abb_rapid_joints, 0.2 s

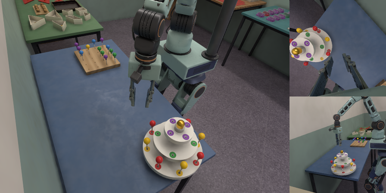R joints -39 20 -4 108 0 51 -22, 405 258 235, 3 -1 -100, 84 -54 3, 40. Torso joints 381. Base. Camera 648 637 701, -40 -59 -70, -86 51 7
MoveAbsJ [-39.0,19.7,-4.3,108.5,0.3,50.7,-22.3], vmax, fine, tool0;
g_MoveTo 39.6;
Set_torso [381.1];
Set_base [0.0,0.0,0.0];

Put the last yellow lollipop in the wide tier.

MoveAbsJ [-33.8,16.9,-5.5,113.2,0.2,48.8,-28.5], vmax, fine, tool0;
Set_base [-0.1,0.0,0.0];
